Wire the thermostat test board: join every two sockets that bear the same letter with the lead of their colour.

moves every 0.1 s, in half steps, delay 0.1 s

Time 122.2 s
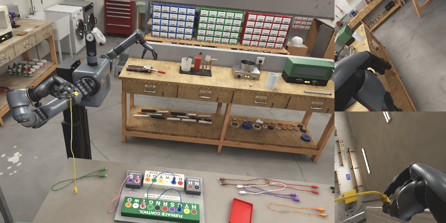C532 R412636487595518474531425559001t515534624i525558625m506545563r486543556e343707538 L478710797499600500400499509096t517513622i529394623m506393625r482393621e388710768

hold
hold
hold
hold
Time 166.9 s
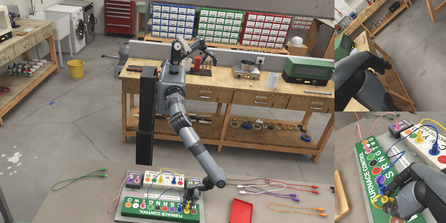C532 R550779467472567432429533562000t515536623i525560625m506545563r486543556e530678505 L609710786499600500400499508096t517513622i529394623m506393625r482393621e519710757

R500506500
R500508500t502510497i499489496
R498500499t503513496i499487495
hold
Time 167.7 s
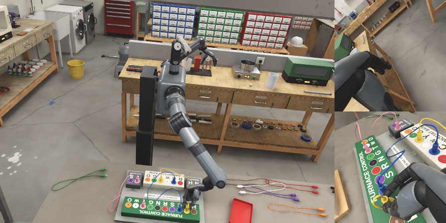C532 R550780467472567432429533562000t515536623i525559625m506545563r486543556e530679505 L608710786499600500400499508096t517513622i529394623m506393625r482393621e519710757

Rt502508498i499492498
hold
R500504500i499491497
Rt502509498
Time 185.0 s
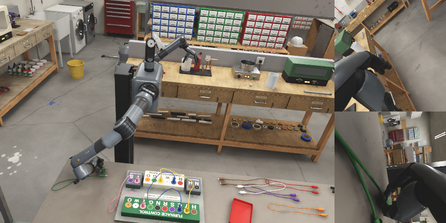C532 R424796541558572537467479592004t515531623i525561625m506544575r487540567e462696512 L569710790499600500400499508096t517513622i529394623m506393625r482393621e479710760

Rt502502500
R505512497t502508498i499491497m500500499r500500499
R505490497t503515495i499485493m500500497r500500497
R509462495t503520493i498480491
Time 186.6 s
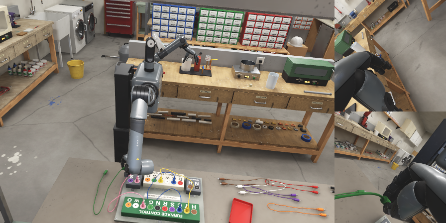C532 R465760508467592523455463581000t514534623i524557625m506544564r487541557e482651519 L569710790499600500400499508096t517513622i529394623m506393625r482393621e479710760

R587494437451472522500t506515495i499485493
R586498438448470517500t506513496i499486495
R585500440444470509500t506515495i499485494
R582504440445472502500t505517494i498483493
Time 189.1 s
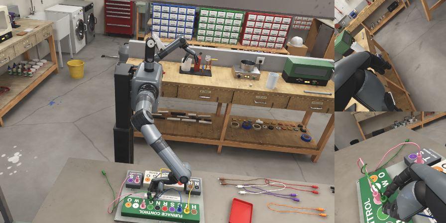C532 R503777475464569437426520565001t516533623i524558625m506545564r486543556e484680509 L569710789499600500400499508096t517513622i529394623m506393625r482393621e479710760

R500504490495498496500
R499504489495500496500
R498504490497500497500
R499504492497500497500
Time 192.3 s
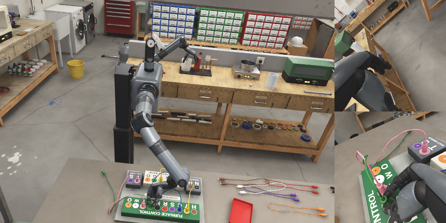C532 R502782471467567433427527563000t515534623i524557625m506545564r486543556e484684508 L569710790499600500400499508096t517513622i529394623m506393625r482393621e479710760

R498510499
hold
hold
hold
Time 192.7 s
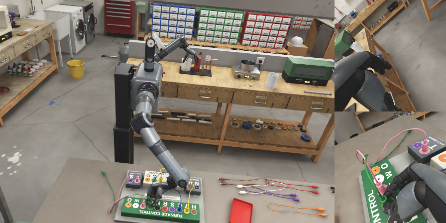C532 R502783471467567433427527563000t515534623i524557625m506545564r486543556e484685508 L569710790499600500400499508096t517513622i529394623m506393625r482393621e479710760

R500502497500500500500
hold
hold
hold
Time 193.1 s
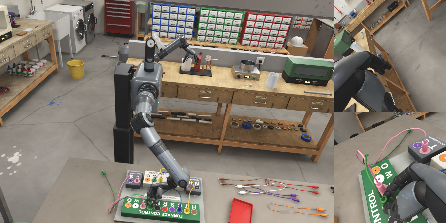C532 R502783471467567433427527563000t514535623i524557625m506545564r486543556e484684508 L569710789499600500400499508096t517513622i529394623m506393625r482393621e479710760

R500500500
hold
hold
hold
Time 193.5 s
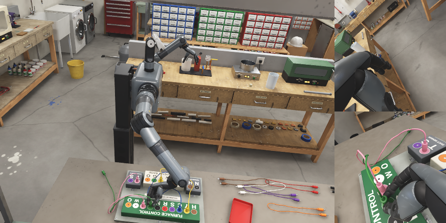C532 R503783471467567433427527563000t514535623i524557625m506545564r486543556e484684508 L569710789499600500400499508096t517513622i529394623m506393625r482393621e479710760

hold
R498504499t502509498i499491497
R498506499t501500500i500499500
R498508499t500499500i500501500
Rt500499500i500502500
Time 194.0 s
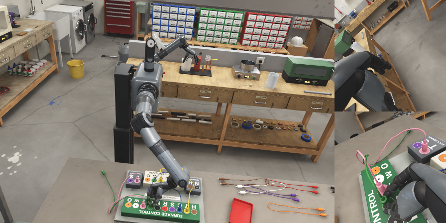C532 R502783471467566433427527563002t514533624i524558625m506545564r486543556e484684508 L569710790499600500400499508096t517513622i529394623m506393625r482393621e479710760

R498504496t500499500i500502500
Rt500498500i500503500
Rt501496500i500505500m500499504r500498504
R500500500t502496500i500503500m500499507r500497506
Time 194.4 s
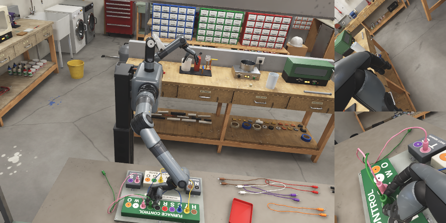C532 R502784470467567433427527563005t514531624i525561625m506545564r486543556e484685508 L569710789499600500400499508096t517513622i529394623m506393625r482393621e479710760

Rt502499500m500498508r500498507
Rt502500500m500500506r500499506
Rm500500504r500500504
Ri500500499m500501503r500500503
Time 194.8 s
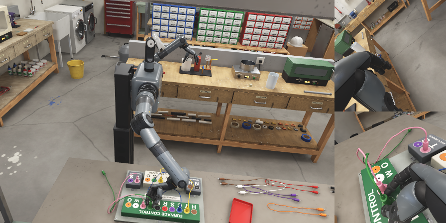C532 R502784470467567433427527563008t516529624i525564626m506543572r487540564e484685508 L569710789499600500400499508096t517513622i529394623m506393625r482393621e479710760

R500492500503500503500
R500480500505500507500
R500474497505500509500
R500472497505500509500
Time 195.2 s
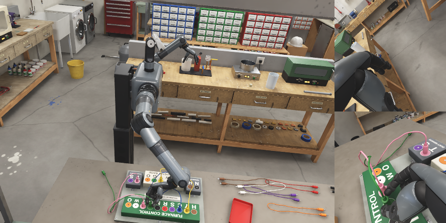C532 R502781470465567435426524563008t517529624i525563625m506544575r487540566e484685508 L569710789499600500400499508096t517513622i529394623m506393625r482393621e479710760

R500478497504500508500
R501490498
hold
hold
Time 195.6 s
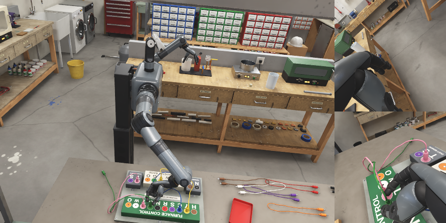C532 R502778470462567436425519564008t517529624i525563625m506544575r487540566e485684508 L569710789499600500400499508096t517513622i529394623m506393625r482393621e479710760

hold
Rt500505500i500496500
R500502500
Rt500505500
R500502500t500505500i500496500
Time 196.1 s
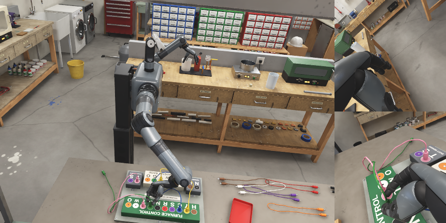C532 R502778470462567436425519564002t517533624i525560625m506544575r487540566e485684508 L569710789499600500400499508096t517513622i529394623m506393625r482393621e479710760

R500502500t500504500i500496500
R500502500t500504500i500496500
R498504499t500499500i500496500
R498510499t500502499i500498499
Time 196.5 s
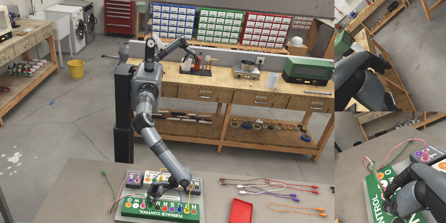C532 R502778470462567436425519564000t517536624i524557625m506544575r487540566e485684508 L569710789499600500400499508096t517513622i529394623m506393625r482393621e479710760

R498514499t500508497i499494497m500500498r500500499
R500516500t500512496i499493497m500500497r500500497
R500518500t499508498i500496499
R500522500m500500497r500500497
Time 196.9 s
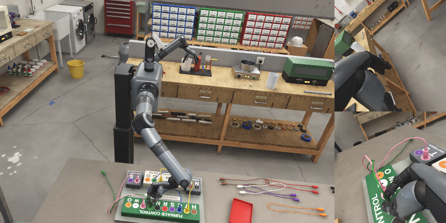C532 R502779470462566435425519564000t518536623i524556624m506544573r487540565e485686508 L569710790499600500400499508096t517513622i529394623m506393625r482393621e479710760

R498524499m500500497r500500497
R500524497
R498526499
R497530497
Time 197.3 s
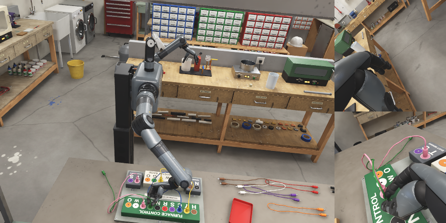C532 R502780470461566435425519564000t519536624i524556624m506544569r487540561e485687508 L569711790499600500400499508096t517513622i529394623m506393625r482393621e479710760

R498534496
R501506493503500500500
R499504494
hold
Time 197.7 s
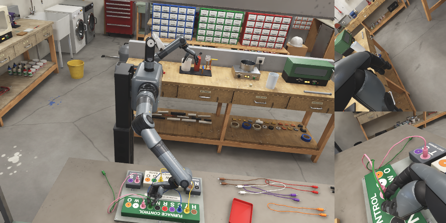C532 R502780470462565435425519564000t518536624i524556625m506544569r487540561e485687508 L569711790499600500400499508096t517513622i529394623m506393625r482393621e479710760

Rt500507498i500494498m500500499r500501500
Rt500507498i499493497r500501499
hold
R500502497500500500500
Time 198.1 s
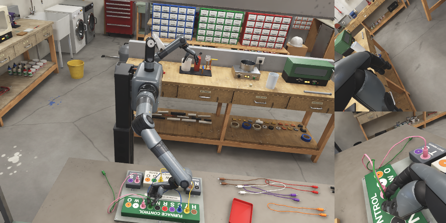C532 R502780470461566435425519564000t518536624i524555624m506544568r487541561e485687508 L569710790499600500400499508096t517513622i529394623m506393625r482393621e479710760

Rt500509497i499493497m500500498r500500499
Rt500510497i499491497
hold
Rt500512496i499490496m500501498r500501498
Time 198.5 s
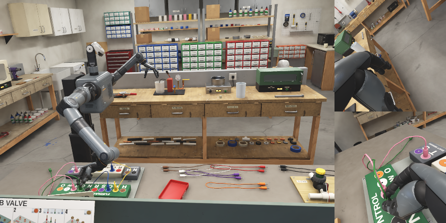C519 R377696543459565437428520567000t518537623i524556624m506544567r487541560e361603582 L457626859499600500401499513096t517513622i529394623m506393625r482393621e366626834

R500500500t501513495i499489495
hold
hold
Rm500500498r500501499
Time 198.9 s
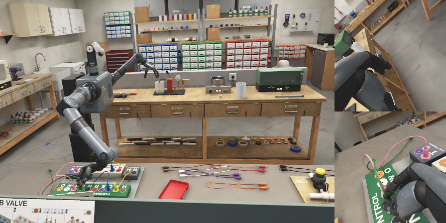C519 R377696543459566437428520567000t517538623i524555624m506545565r487542558e361602582 L457626859499600501401499513096t517513622i529394623m506393625r482393621e366626834

hold
Rt501511497i499491497m500500499
Rt500503499i500498499m500499505r500498504
Rt500494500i501506500m500499509r500497507
Rt500491500i501508500m500501508r500500507
Rt500491501i501509501m500500506r500500506
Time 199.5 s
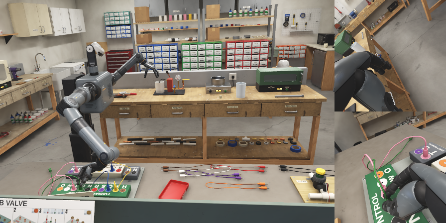C519 R377696543459566437428520567000t517536623i524557624m506544568r487541561e361602582 L457626859499600501401499513096t517513622i529394623m506393625r482393621e366626834

Ri500505501m500500504r500499504
Rt499498500
Ri500499500
Ri500499500
hold
